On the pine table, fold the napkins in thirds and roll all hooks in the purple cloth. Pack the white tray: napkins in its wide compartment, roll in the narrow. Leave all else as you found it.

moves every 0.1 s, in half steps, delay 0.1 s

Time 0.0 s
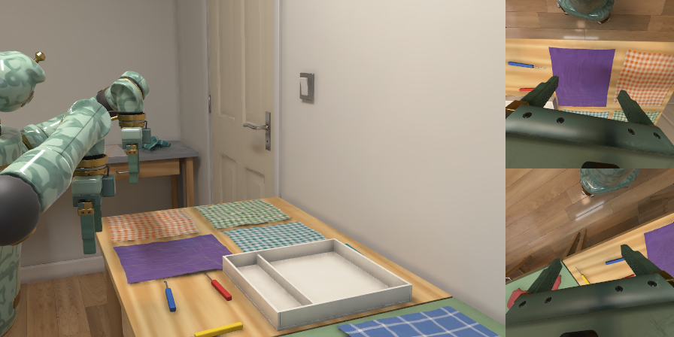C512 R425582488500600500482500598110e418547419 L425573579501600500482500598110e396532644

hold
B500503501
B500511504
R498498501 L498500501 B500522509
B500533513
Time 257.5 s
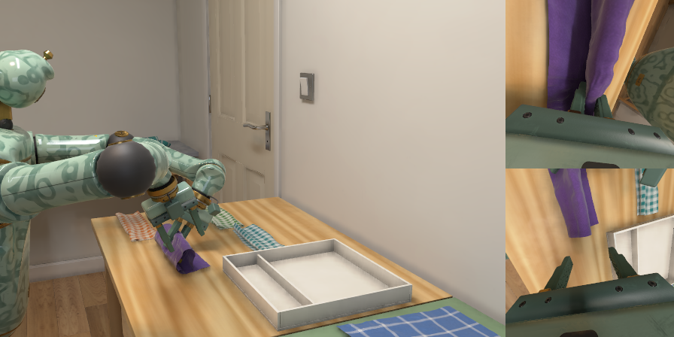C512 R461603544534591526584459536068e450542459 L445621581448578467428438468015e407564622

R483506518508500481500 L497496500494500515500
R482506519508500484500 L497496500496500511500
R480506523506498485500 L497496500498500507500
R480508526506498485500 L497496500496500505500
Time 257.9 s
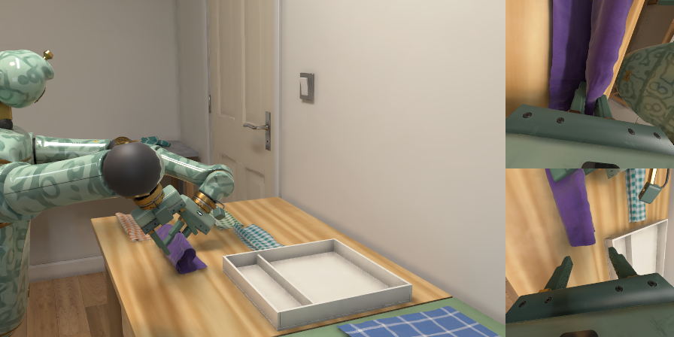C512 R458605548545584531578446533068e452543464 L444620581440571463435430471015e408566617

R478508530507500487500e512494549 L497496500496500505500
R477506533506500488500 L499496498499500506500
R474506535504500489500 L499496498498500504500
R474508538504500492500
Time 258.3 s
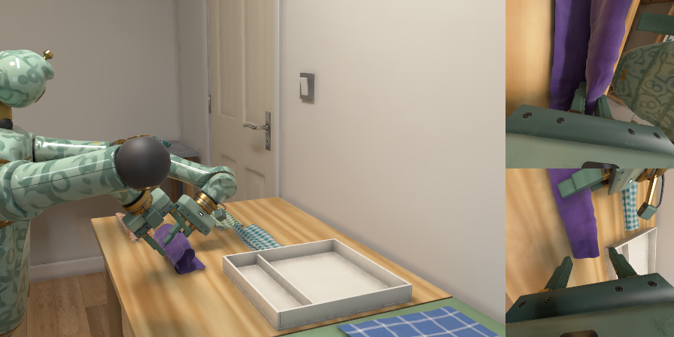C512 R454607554553578534572438531068e455542476 L444619581437568462438427472015e409567613

R480506530504500495500
R491502515502500496500
R497500502
hold
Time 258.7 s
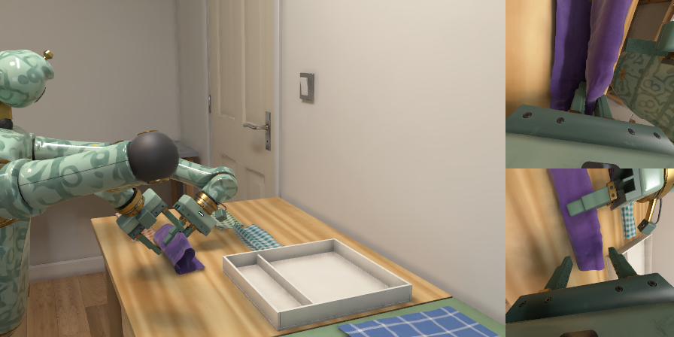C512 R451608560556575535569434530068e456542483 L444619581437567461438426473015e409567613

hold
R494498515500500500509 L498496501
R489500531500500500516 L497492500501500502500
R488500537 L498492501
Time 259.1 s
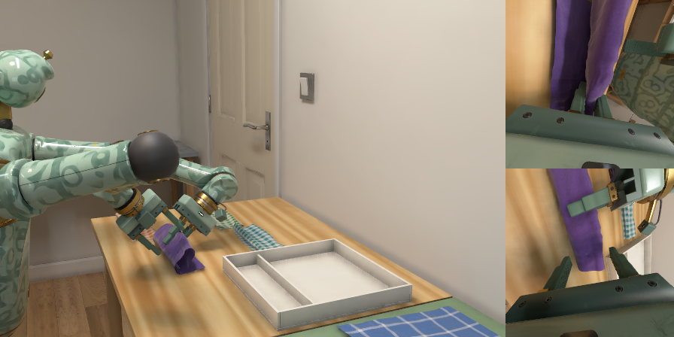C512 R450608561556575536569434530084e456542487 L444619581437567461438426473015e409567613

R490500533 L500494500
R494502525 L499494498
R498504520
R503506518
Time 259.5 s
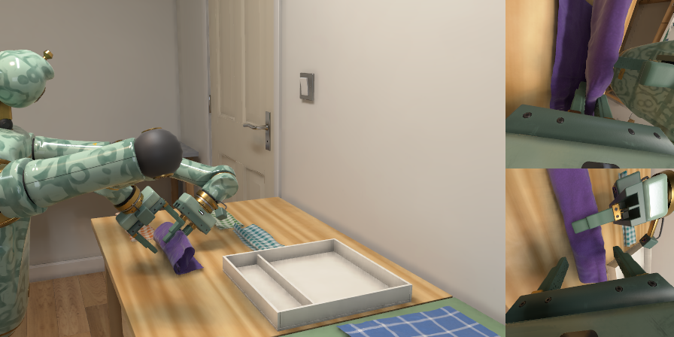C512 R448609568556575535569434530084e456542494 L444618581436567462439426473015e409566613

R508510514500500500503 L500498500
R511516511
R513522510
R516524511
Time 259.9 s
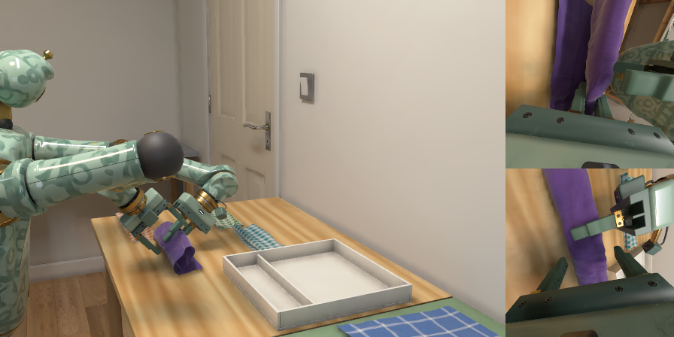C512 R451612571556575535569434530087e456545496 L444618581436567462439426473015e409566613

R515520509
R511516507
R506510505
R504504502
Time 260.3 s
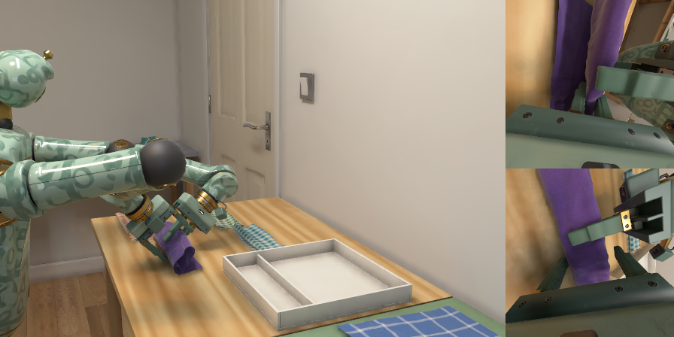C512 R454616573556575535569434530087e457548497 L444618581436567462439426473015e409566613

hold
R499500498
hold
hold
hold
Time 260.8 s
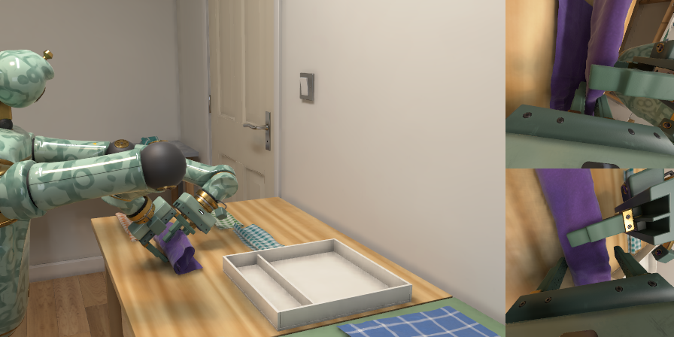C512 R454616573556575535569434530087e457548497 L444618581436567462439426473015e409566613

R498498501500500500495
hold
hold
R499498498500500500495
hold
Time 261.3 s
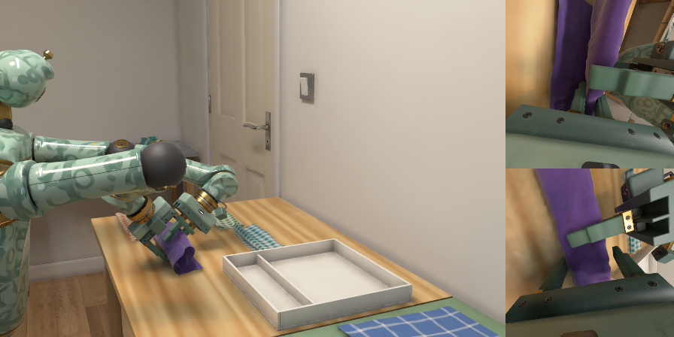C512 R454616573556575535569434530077e457548497 L444618581436567462439426473015e409566613

R499498498500500500495
hold
R499500498500500500495
hold
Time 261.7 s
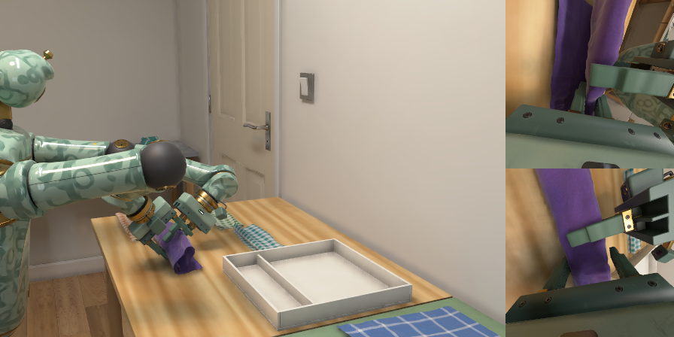C512 R454616573556575535569434530067e457548496 L444618581436567462439426473015e409566613

R498500501500500500495
R498498501
R498498501500500500495
R499498498
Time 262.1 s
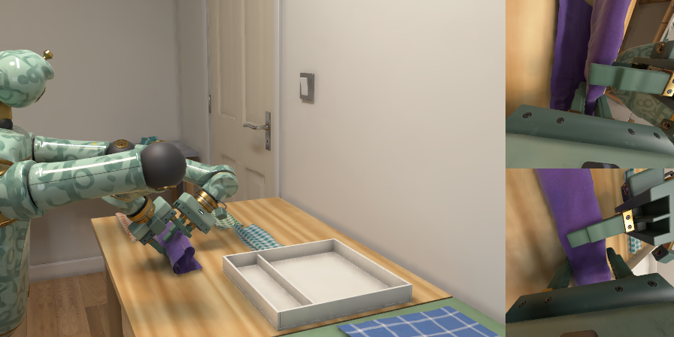C512 R454616573556575535569435530057e457548497 L444618581436567462439426473015e409566613

R499498498500500500495
hold
R500498500502500499495
hold
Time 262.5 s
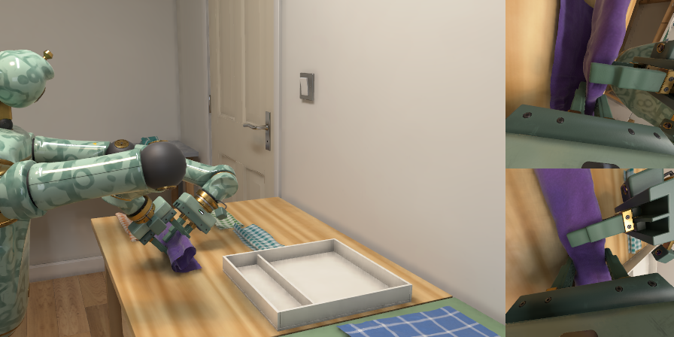C512 R454616573556575535569434530050e457548496 L444618581436567461439426473015e409566613

R499500498500500500500
hold
R497500500500500500495
hold
hold
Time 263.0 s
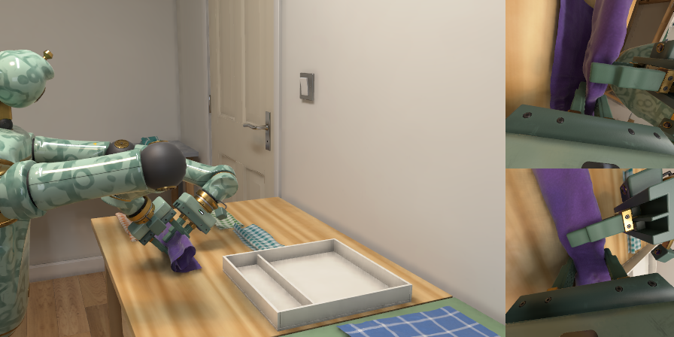C512 R454616573556575536569434529050e457549497 L444618581436567462439426473015e409566613

R500498500
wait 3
L499498498499502498512
hold
hold
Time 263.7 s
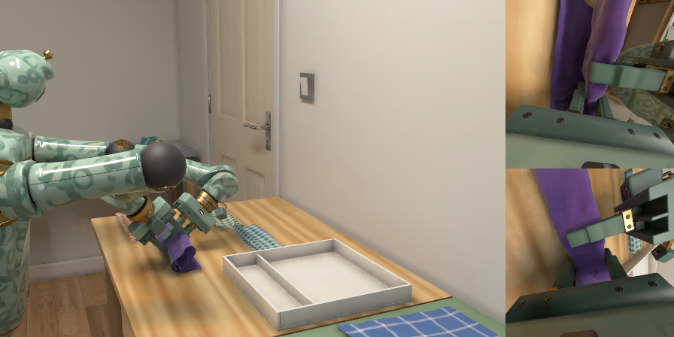C512 R454616573556575535569434530050e457549496 L444618581436567461438426474027e409566613

hold
L498500501500500500510
hold
hold
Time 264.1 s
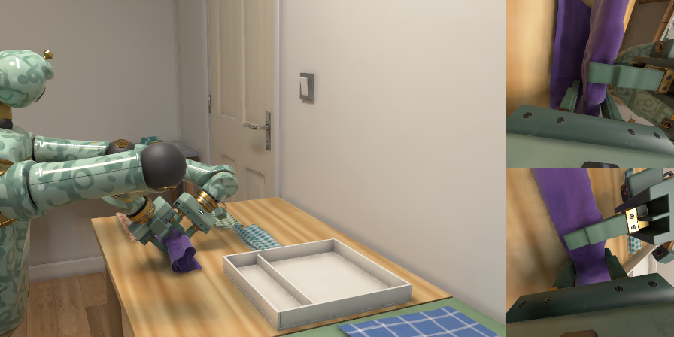C512 R454616573556575535569434530050e457549496 L444618581436567462438426474037e409566613

hold
L501496502502500499503
R497500500 L505492504
R496502498 L511486507502500496500
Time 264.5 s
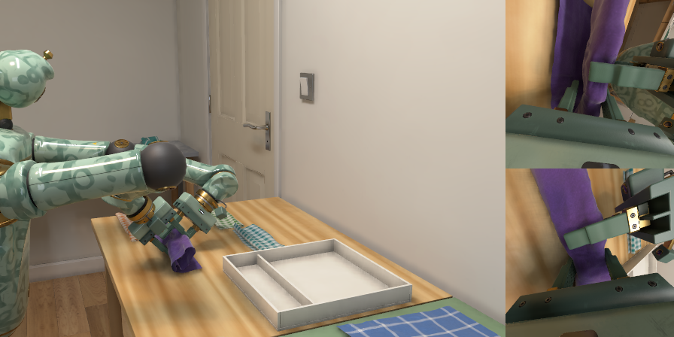C512 R454616573556575536569434530050e457549496 L445617582436567462438426473040e409566612

R495502496 L515482513504500492500
R493502498 L518478519504500489503
R493504498 L519474521504500489500
R493504498 L517472522504500489500
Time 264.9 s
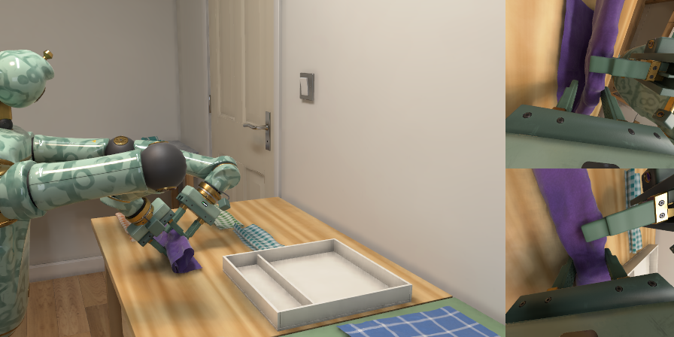C512 R453618573556575536569434530050e457549497 L448613585441572464433431471043e409562612

R495504496 L510472520506500488500
R493502498498500501500 L502472526506500488500
R494502499498500504500 L493474536506500488500
R497502500498500507500 L481474550506500488500
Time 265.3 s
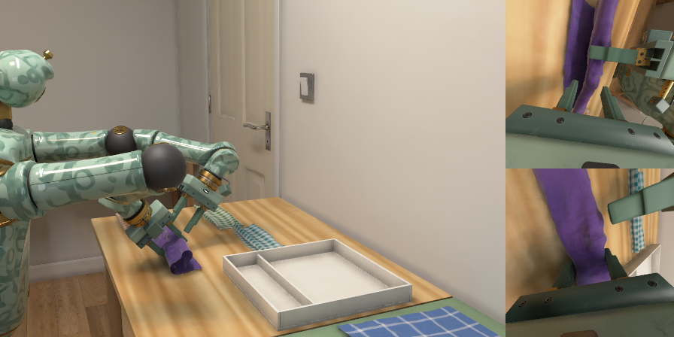C512 R452619572555576535570435530050e457550497 L449607591448579467428439469043e407555621

R499504498496500511500 L473472564505500486500
R497504500494500515500 L470474569505500486500
R497504500492500519500 L469478567505500486500
R497504500490500520500 L473484556506500485500
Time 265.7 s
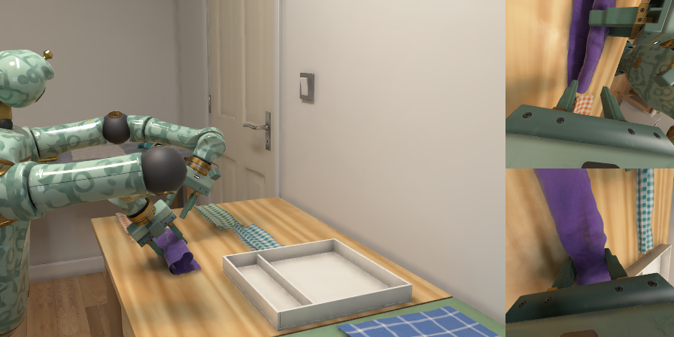C512 R452620572547583531576445533050e458551495 L443602605456585470422448466043e398548640

R496504498490500520500 L479490544508500484500
R496504498492500522500 L482494532508500481503
R498506497490500523500 L484496525510500480500
R496508498488500524500 L485496519510500477503
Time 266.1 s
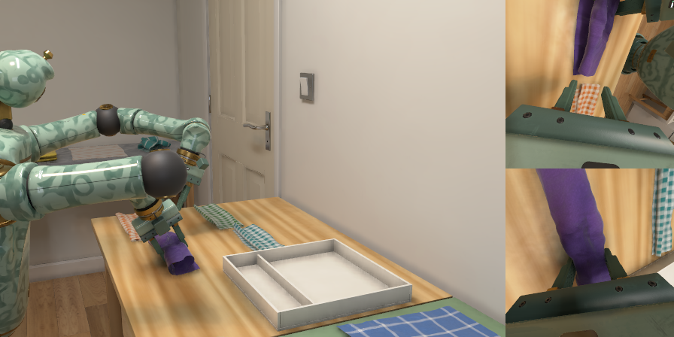C512 R451621572532591525584460536050e458552493 L439601613469592475415461463046e389545651

R496508498488500527505 L484498515512500476500
R496508498488500527500 L484498512512500473500
R496506498488500527500 L485496509512500473500
R495504496488500530500 L485496507510500474505
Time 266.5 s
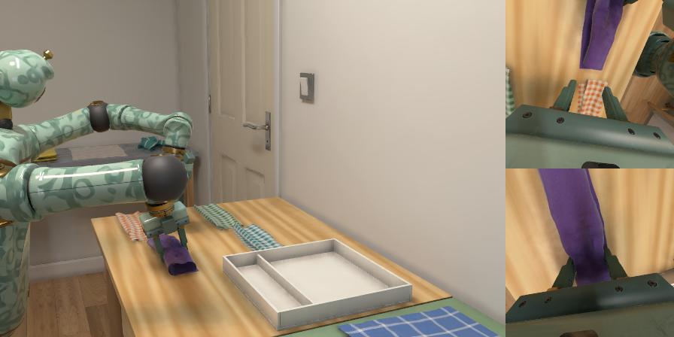C512 R451623572513598517590481539050e458554494 L436601616487598484410482461049e380543659

R495504496488500530500 L486498505510500474500
R496502498486500531500 L488500501510500474500
R497500500486500531500 L488498497510500474500
R498498497486500531500 L489498493510500474503
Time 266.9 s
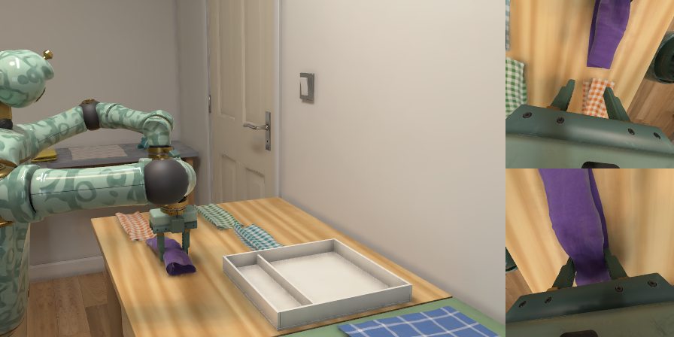C512 R450624571490599507592506539050e458556497 L434601616507599492408503460054e373543664

R498494497484500532500 L491500492510500474500
R496490498486500534500 L493502491512500476500
R497488500486500534505 L493502491512500476500
R498488497484500532500 L493504488512500476500
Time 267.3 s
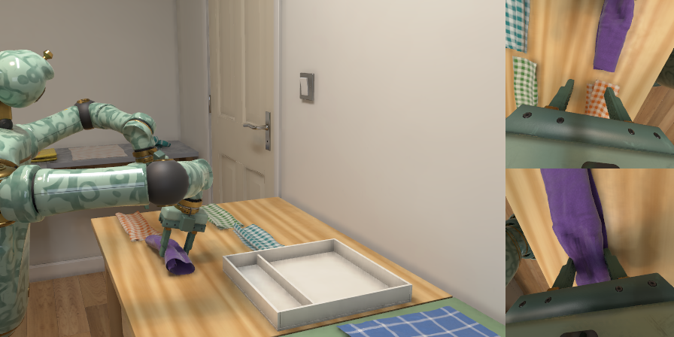C512 R449622571466594497587533537050e457558503 L432601614525597500411523461057e369543666

R498486497484500532500 L493504485510500477500
R496486498484500532500 L495504484509500475503
R497486500486500531500 L495504481510500477500
R497488500488500527495 L495506481510500480500
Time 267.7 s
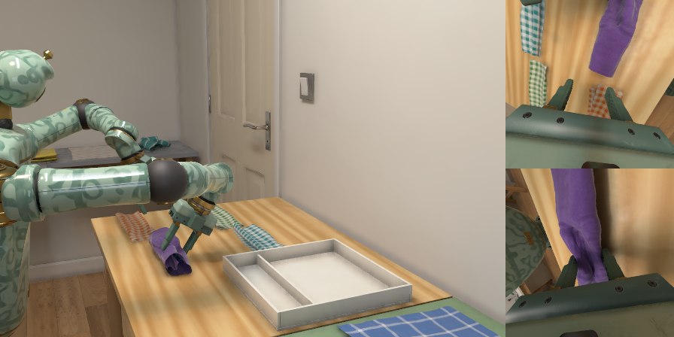C512 R449619571444582488576556533044e455560512 L431602611542591507417541463060e369543667

R499490498490500520500 L495506481508500481500
R499494498494500512495 L496504485505500486500
R497496500 L498500491
R499498498498500501495
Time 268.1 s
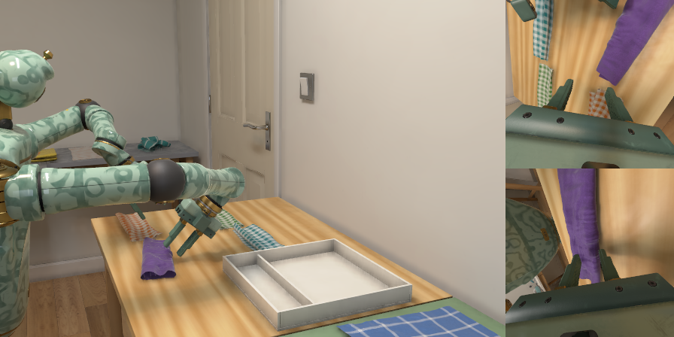C512 R449618571436575484569566530034e454561517 L431603608550586511421551465060e371543665

hold
R500498500500500500495
hold
R499498498500500500513
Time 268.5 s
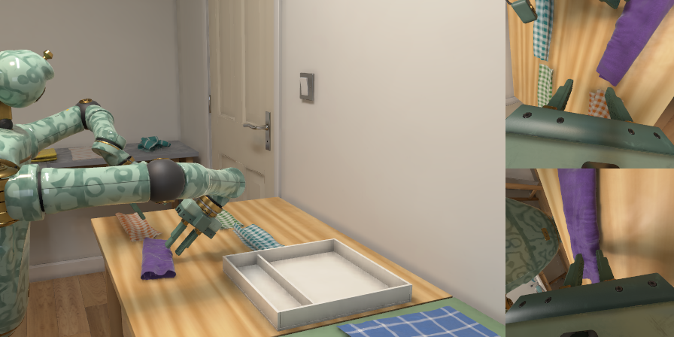C512 R449618571436575484569566530024e453561517 L431603608550586510421550465060e372543665

R496494498503500490500 L498496517496500505500
R493488498504502479517 L495492536494500512500
R492484499506502472500 L494488548493500518500
R492486499507502469513 L494488548492500519500
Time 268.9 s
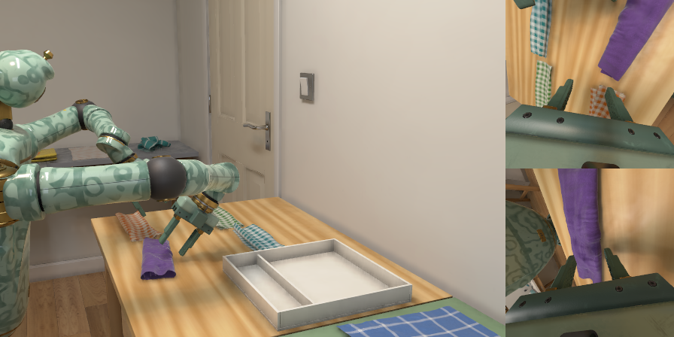C512 R448616571445583486577556531053e455557511 L430602614543590508417543464060e366543669

R492488499506504472500 L496490544492500519500
R489490499506504472509 L496492541493500518500
R488494497506504472500 L499492534493500518500
R489496496506504472508 L499492531492500516495
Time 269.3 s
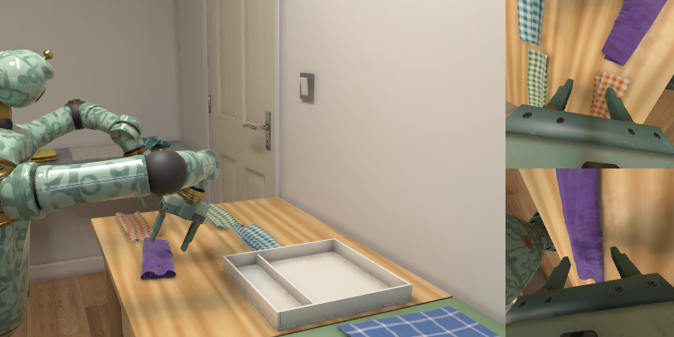C512 R446614570464593491588537530075e456553505 L430600623531595502412529462060e361543671

R488500494505506471500 L499494528492500516500
R484502495507506469507 L501494524493500518495
R481506495507506469500 L502494522495500519495
R479508493507508469500 L503494520492500519495
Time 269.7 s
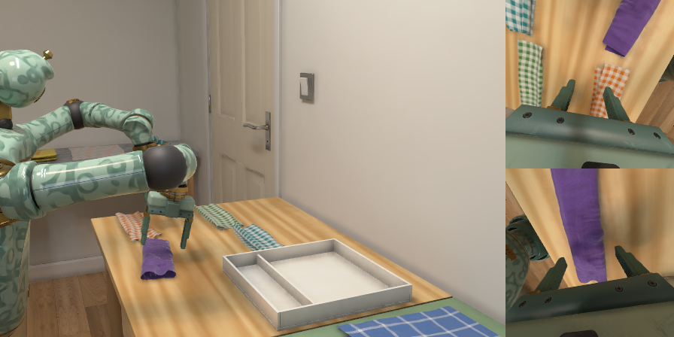C512 R443615569485599497595515528090e457550501 L430599629518598497409515461050e361543671

R482512493505508474500 L503496520492500519495
R486514495504506482500 L502498519493498518495
R493518498503502490500 L501498512497498512495
R496522498502500496503 L501498507498500507495
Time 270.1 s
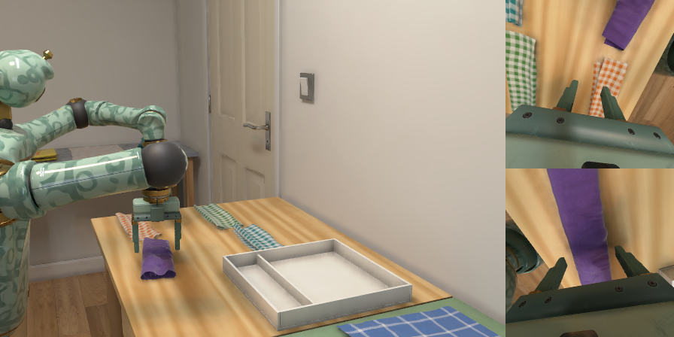C512 R440618569500600500597500524090e457549500 L431599632506599492409502460040e364542669

R499526498 L498496504498500504495
R499530498 L498498501498500501495
R500526500 L500498500500500500495
R500518500
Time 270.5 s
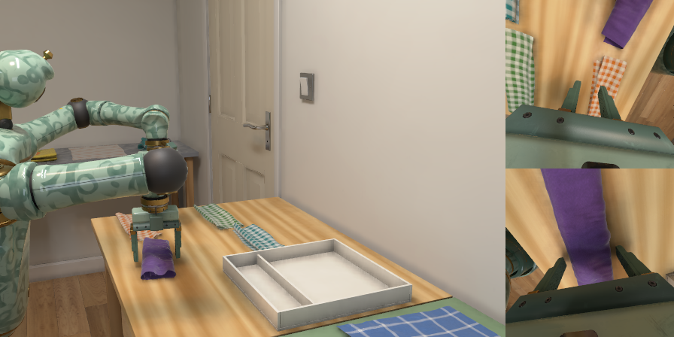C512 R440625568500600500597500524093e457553501 L431599633504599490408500460030e364542669

R497510500
hold
hold
R500498500
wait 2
R500498500500500500497
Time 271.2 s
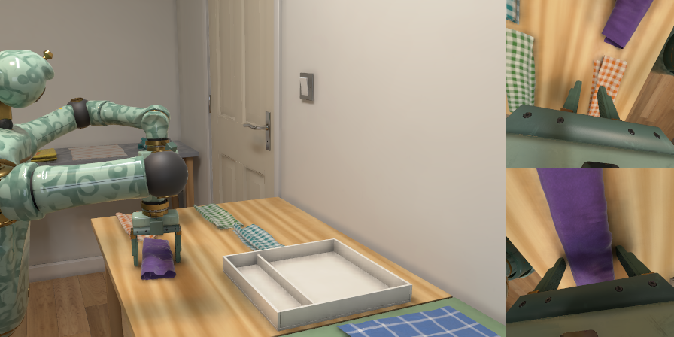C512 R440626568500600500597500524093e457553501 L431598633504599491408500460030e364542669

R502498499
R502498499500500500497
hold
R501500502500500500497
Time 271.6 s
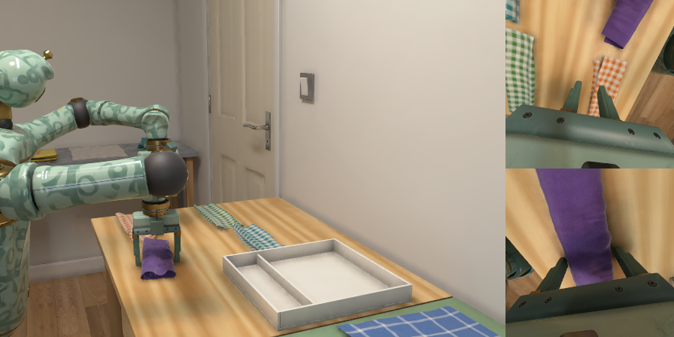C512 R440626568500600500597500524087e457553501 L431598633504599491408500460030e364542669

hold
R502500499500500500497
R502498499
R502498499500500500497
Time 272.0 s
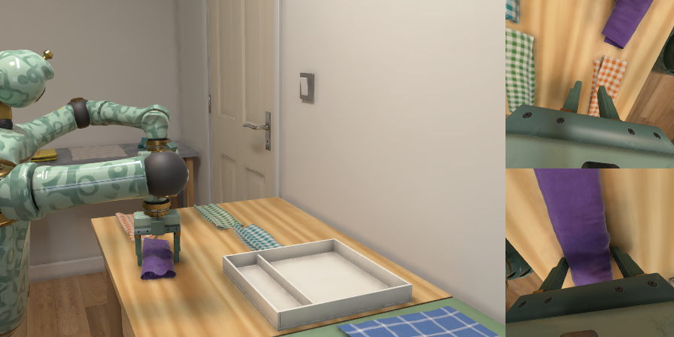C512 R441626569500600500597500524081e457553501 L431598633504599491408500460030e364542669

R501498502
R500500500500500500497
hold
R499500498500500500497
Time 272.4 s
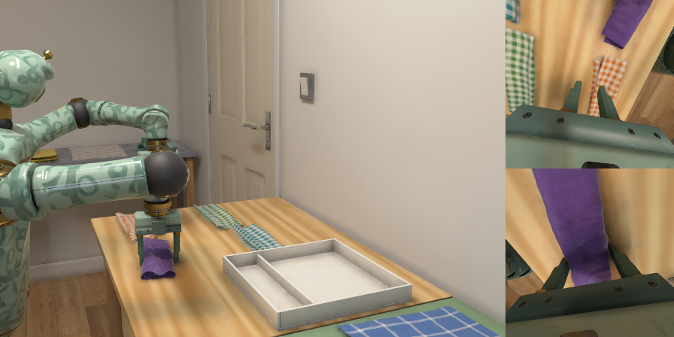C512 R441626569500600500597500524075e457554501 L431598633504599491408500460030e364542669

R500498500
R500498500500500500497
hold
R499498498500500500497
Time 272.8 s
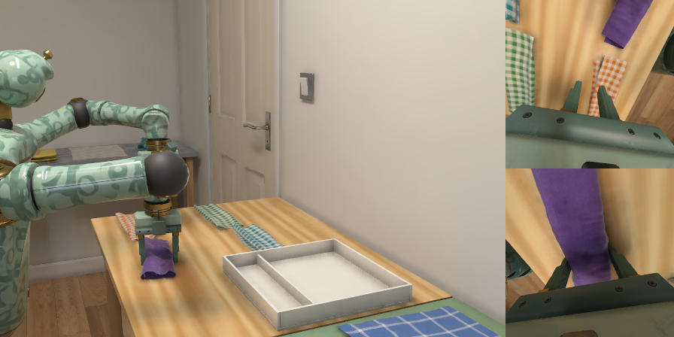C512 R441626569500600500597500524069e457553501 L431598633504599491408500460030e364542669

hold
R500500500500500500497
hold
R497500500500500500497
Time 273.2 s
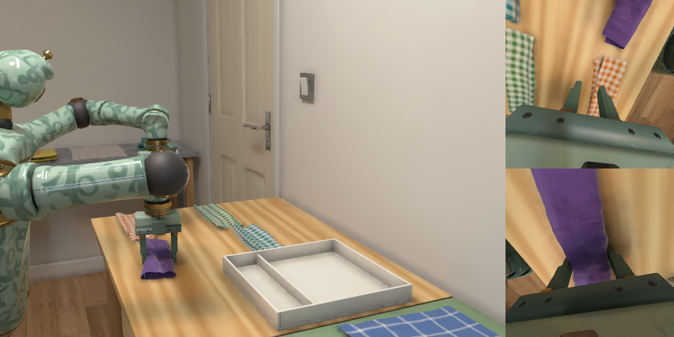C512 R441626569500600500597500524063e457554501 L431598633504599491408500460030e364542669

R497498500
R500498500500500500497
R500498500
R499500498500500500497
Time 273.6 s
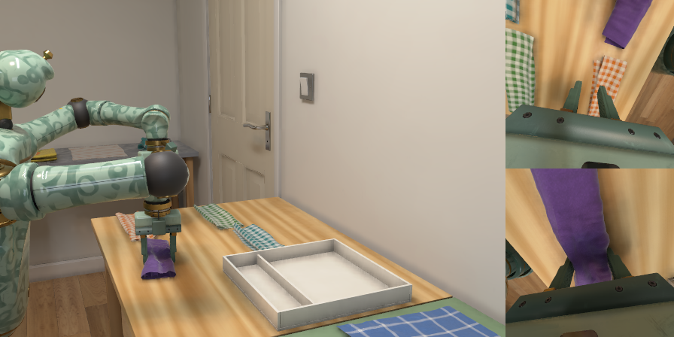C512 R441626569499600500597501524057e457554501 L431598633504599491408500460030e364542669

hold
R500498500500500497497
R500498500
R499500498500500500497
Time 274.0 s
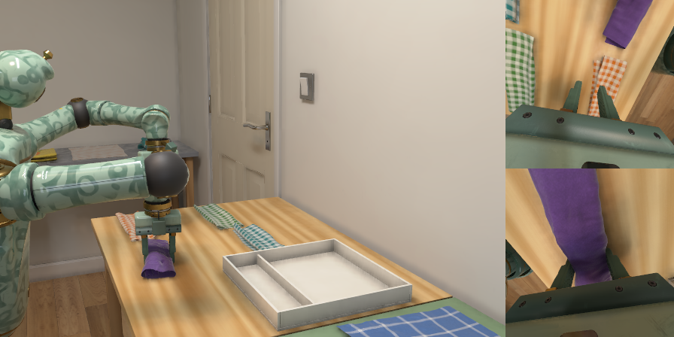C512 R441626569500600500597500524051e457553501 L431598633504599491408500460030e364542669

hold
R499500498500500500497
hold
R498498501500500500497
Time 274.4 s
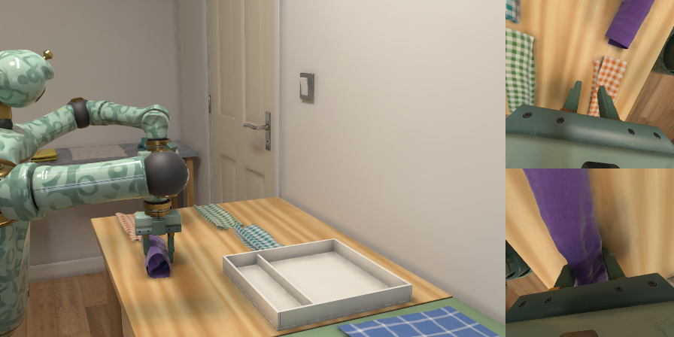C512 R441626569500600500597500524046e457553501 L431598633504599491408500460030e364542669

hold
R500498500500500500497
R499500498
R499500498500500500497
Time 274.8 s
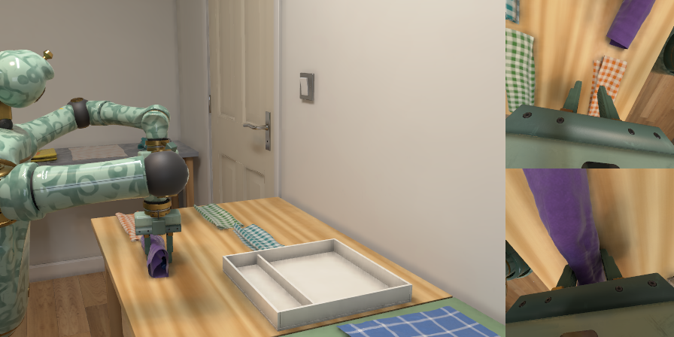C512 R441626569500600500597500524040e457553501 L431598633504599491408500460030e364542669

hold
R500498500500500500497
hold
R497498500500500500497
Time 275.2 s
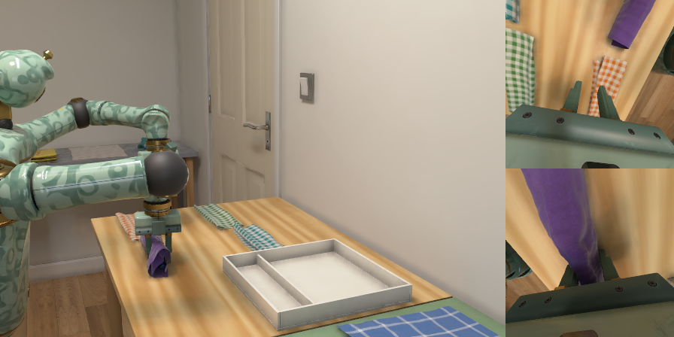C512 R442626569500600500597500524034e457553501 L431598633504599491408500460030e364542669

hold
R499500498500500500497
R500500500
R500500500500500500497
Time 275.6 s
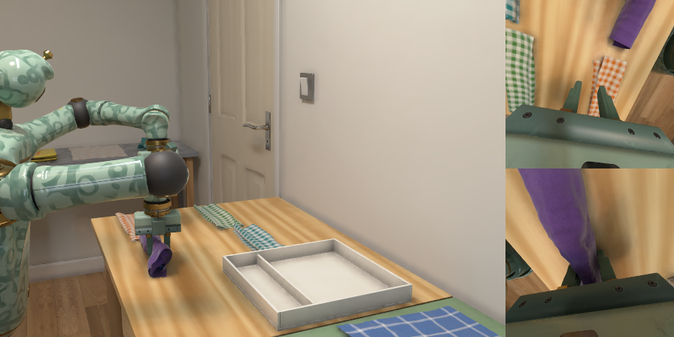C512 R441626569500600500597500524028e457553501 L431598633504599491408500460030e364542669

hold
R499498498500500500497
hold
R500498500500500500497
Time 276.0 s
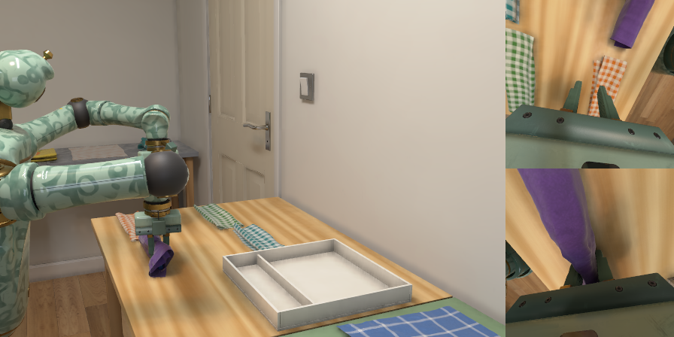C512 R441626569500600500597500524023e457553501 L431598633504599491408500460030e364542669

hold
hold
hold
hold
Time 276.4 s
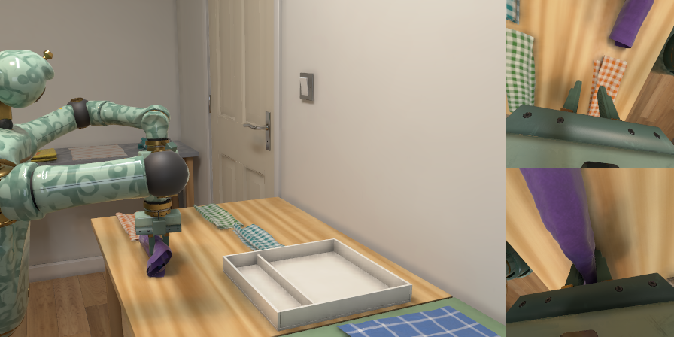C512 R441626569500600500597500524020e457553501 L431598633504599491408500460030e364542669

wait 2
R497500500500500500496
hold
R499498498500500500496
hold
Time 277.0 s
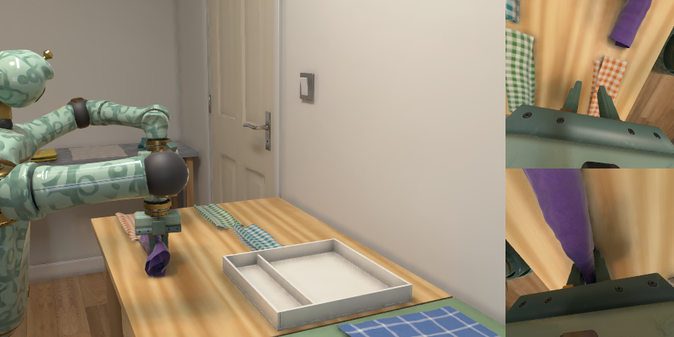C512 R441626569500600500597500524016e457553501 L431598633504599491408500460030e364542669

R500500500500500500496
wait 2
R497496500
R493488498498498504500
R488480497496496508500
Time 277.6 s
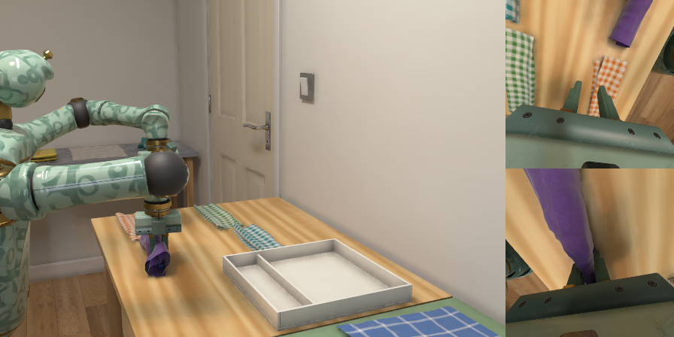C512 R441626569500600500597501524016e457553501 L431598633504599491408500460030e364542669

R488476497496496511500
R488476497495496514500
R488476497494494515500
R489478499494494515500
